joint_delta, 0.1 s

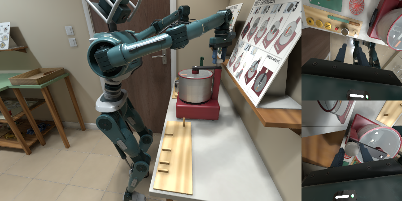R joints 103 0 -89 41 -83 100 -76, 586 -23 329, 1 0 -100, -88 -47 -1, 47. L joints 113 52 -88 103 -71 107 -133, 420 246 375, -2 1 -100, -12 -99 -1, 32. Torso joints 437. Base. Camera 306 -905 551, -11 88 -45, 99 8 -7

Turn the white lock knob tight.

R497500508499493503200500 B500500500
